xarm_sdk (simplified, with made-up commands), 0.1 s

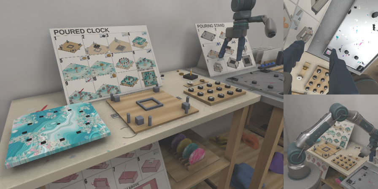R 421 -478 95, -9 1 -100, -99 14 9, 72. Base. Camera 253 497 280, 57 -72 -39, -79 -62 -2
arm.set_servo_cartesian([420.6, -477.6, 94.7, 174.9, -0.1, -97.8])
arm.set_gripper_position(680)
base.move(0.0, 0.0, 0.0)

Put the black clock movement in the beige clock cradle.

arm.set_servo_cartesian([425.3, -469.2, 95.1, 174.8, 0.0, -101.3])
